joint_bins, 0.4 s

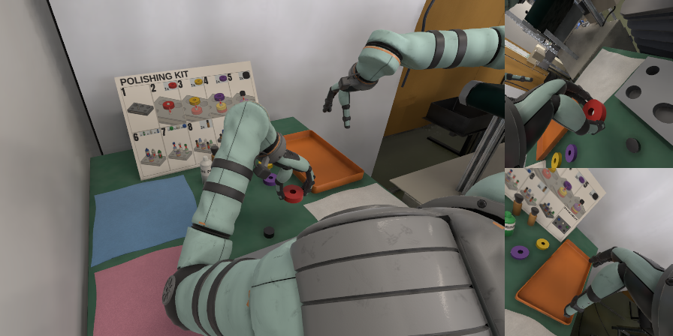R joints 96 45 -77 96 -146 90 -130, 576 -62 210, 0 0 -100, 100 0 0, 81, tips 13 -10 103, 18 89 104, 3 90 105. L joints 37 28 -13 113 116 -125 7, 422 120 125, 1 -1 -100, -1 100 -1, 38, tips 13 -14 104, 18 -64 105, 3 -65 105. Torso joints 240. Base. Camera -11 349 532, 78 -25 -58, -30 -95 0

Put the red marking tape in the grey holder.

128 128 128 128 128 128 128 255 128 128 128 128 128 128 128 128 128 107 155 127 167 171 121 119 75 128 128 128 128 128 128 128 128 128 128 128 128 128
